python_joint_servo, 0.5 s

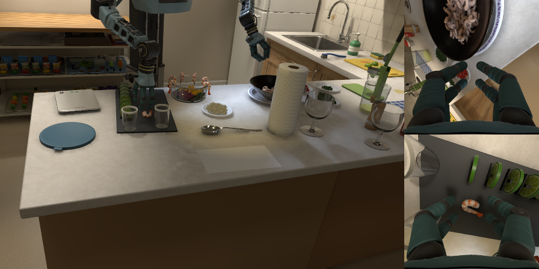R joints 54 61 -75 72 75 -72 -152, 475 -459 982, -5 -7 -100, -96 29 2, 54, tips 18 -35 131, 19 35 132, -19 35 131, -19 -35 131. L joints 70 70 -96 118 34 -59 77, 511 307 1073, 57 12 -81, -80 -13 -58, 15, tips 19 16 131, 19 -15 131, -19 -16 131, -19 15 131. Torso joints 913. Base. Camera 1549 -1264 1570, -59 65 -47, 71 70 9
right.servo_j([0.945, 1.073, -1.303, 1.252, 1.313, -1.263, -2.650])
right.gripper.move(0.054)
right.move_thumb(0.018, -0.035, 0.131)
right.move_index(0.019, 0.035, 0.132)
right.move_middle(-0.019, 0.035, 0.131)
right.move_ring(-0.019, -0.035, 0.131)
left.servo_j([1.216, 1.228, -1.669, 2.055, 0.602, -1.036, 1.338])
left.gripper.move(0.015)
left.move_thumb(0.019, 0.016, 0.131)
left.move_index(0.019, -0.015, 0.131)
left.move_middle(-0.019, -0.016, 0.131)
left.move_ring(-0.019, 0.015, 0.131)
torso.move(0.913)
base.move(0.000, 0.000, 0.000)

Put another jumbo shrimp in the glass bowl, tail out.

right.servo_j([0.943, 1.067, -1.320, 1.247, 1.288, -1.235, -2.614])
right.move_thumb(0.019, -0.036, 0.131)
right.move_index(0.019, 0.036, 0.132)
right.move_middle(-0.019, 0.034, 0.131)
left.move_index(0.019, -0.016, 0.131)
left.move_ring(-0.019, 0.016, 0.131)
